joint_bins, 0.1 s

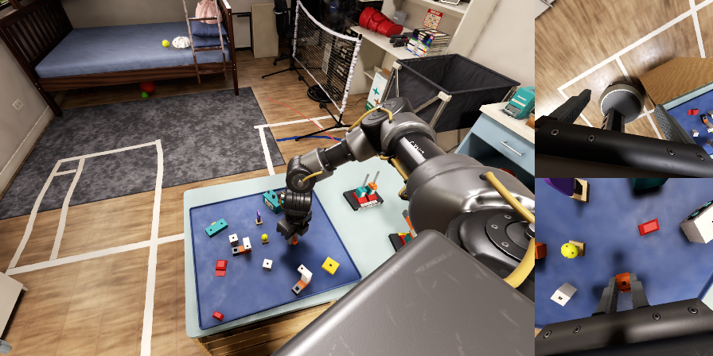R joints 74 46 -119 97 -50 -15 -50, 434 -359 39, 0 0 -100, 14 -99 0, 21. L joints 117 48 -126 133 -67 3 -162, 399 320 299, 0 -1 -100, 48 -88 1, 110. Torso joints 801. Base. Camera 118 -45 778, 58 -39 -72, -56 -83 0

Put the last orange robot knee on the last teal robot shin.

134 139 129 129 125 133 123 0 128 128 128 128 128 128 129 255 128 128 128 128
